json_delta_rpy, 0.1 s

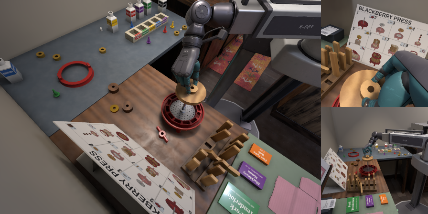R 389 -442 215, 13 41 -90, 95 -32 -1, 14, tips 15 21 122, 15 66 123, 7 33 70, -8 29 64, -17 31 57. Base. Camera 775 -471 641, -53 -9 -85, -33 94 10

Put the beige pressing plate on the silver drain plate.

{"arm": {"grip": 0.00}}
